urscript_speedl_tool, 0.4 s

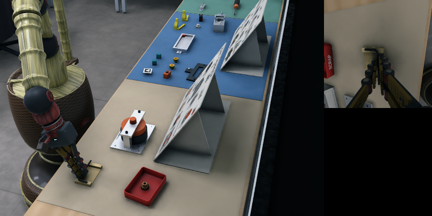R -279 908 881, 34 93 -11, -89 36 29, 4. Base. Camera 933, -1 60 80, 100 2 0

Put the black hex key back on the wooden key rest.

speedl(in_tool([0.000, -0.002, 0.001, 0.02, 0.00, 0.00]), a=5)
rq_move(212)
set_base([0.000, 0.000, 0.000])
